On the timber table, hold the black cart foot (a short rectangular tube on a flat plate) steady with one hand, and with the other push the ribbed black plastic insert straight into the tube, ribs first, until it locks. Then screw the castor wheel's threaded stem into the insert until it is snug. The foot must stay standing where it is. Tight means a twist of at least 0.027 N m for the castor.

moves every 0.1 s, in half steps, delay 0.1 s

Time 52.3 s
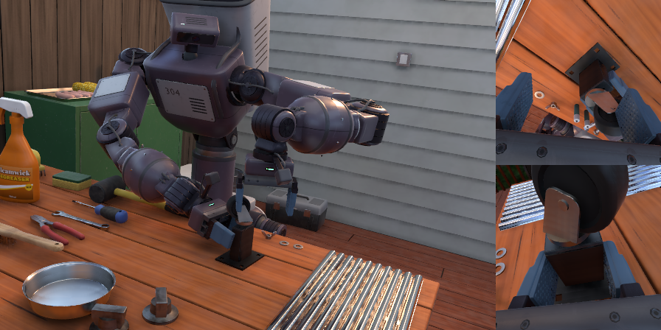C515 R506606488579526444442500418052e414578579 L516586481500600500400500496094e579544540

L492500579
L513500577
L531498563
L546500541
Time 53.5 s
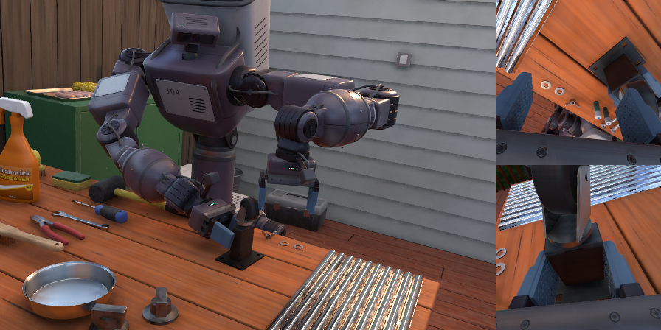C515 R506606488579526444442500418052e414578579 L529586484500600500400500496094e587535549

hold
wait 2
L498500501
L497500499500502500500
L495500496
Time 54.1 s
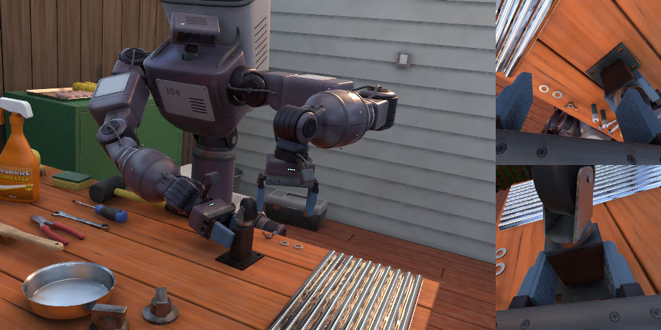C515 R506606488579526444442500418052e414578579 L528586482500600500400500496094e585535547

L495500494
L495500494
L495500496
L497500495
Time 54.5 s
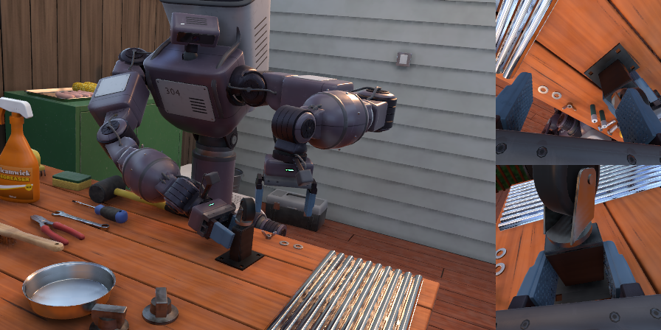C515 R506606488579526444442500419052e414578579 L527586481500600500400500497094e584536546

L497500495
L495498496
L495500496
L495500494
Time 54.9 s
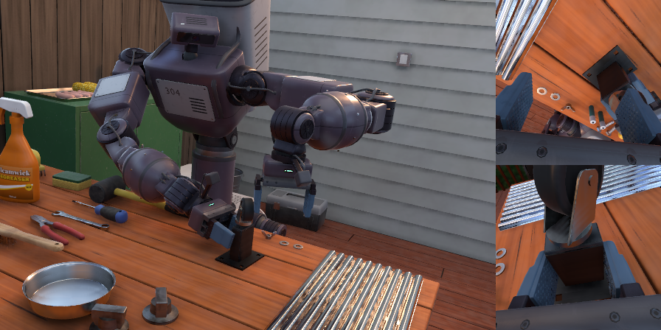C515 R506606488579526444442500419052e414578579 L527586480500600500400500497094e583537545

L495500494
L494498497
L494498497
L494498497
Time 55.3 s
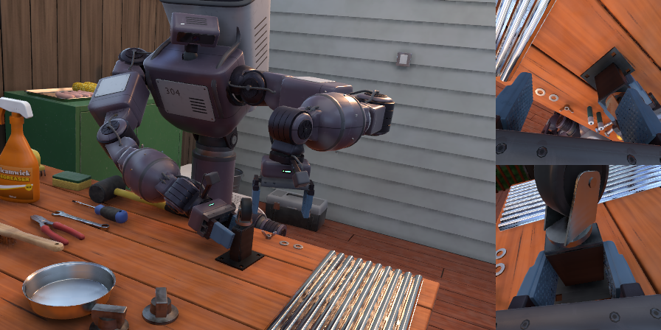C515 R506605488579526444442500419052e414578579 L526586479500600500400500497094e583538544

L495500496
L496500497
hold
hold
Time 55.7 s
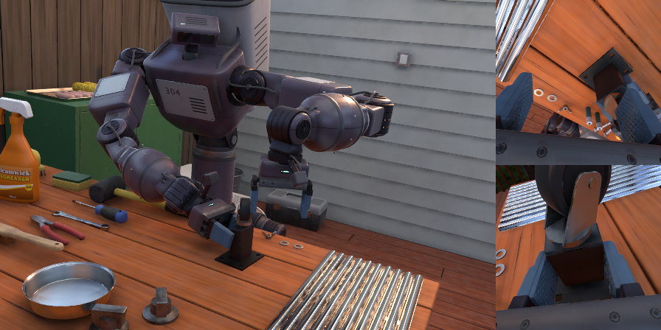C515 R506605488579526444441501419052e414578579 L525586478501600500400501497094e582539543

hold
L501494502
R504498503498498501524 L504488503
L507470505498498501500
L513454504
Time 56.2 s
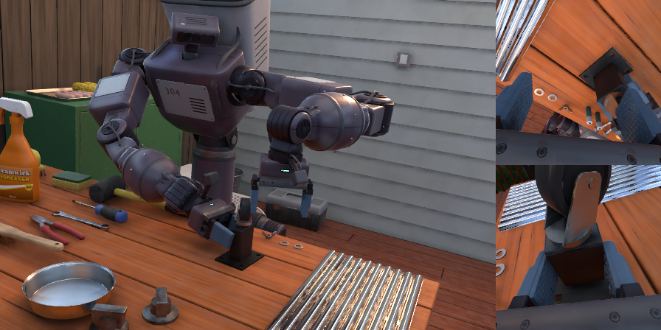C515 R506605488579526444442500419052e414578579 L525585478501600500400501497094e582538544

R498498501500500500500 L530442493e511464512
R498498501 L550442479501500502500e508468511
L567454465e507474510
L574466461e507480510
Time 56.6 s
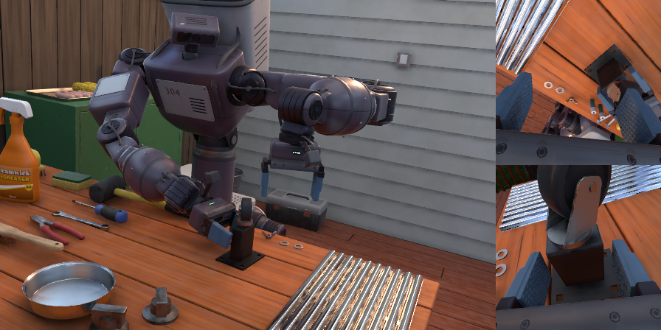C515 R506605489579526444442500419076e414578578 L531575477500600500400500496094e584531546

R496500502 L563480469
R492498502501498502500 L541488479
R481490515501494502500 L520494490
R463488528502490504500
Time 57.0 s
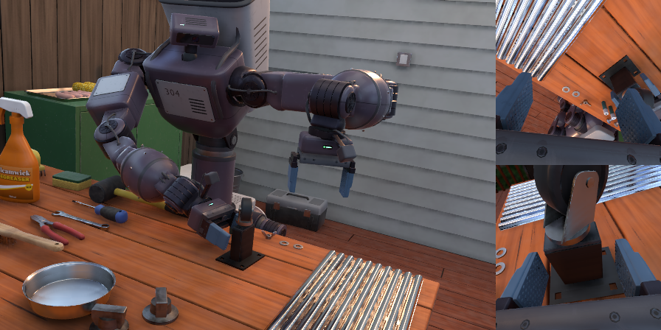C515 R506605489579526444442500418076e412578577 L543570471499600500400499496094e585529547

R440486545504484507500
R428482556505478509500
R425478559505476509500
R432480556506478508500
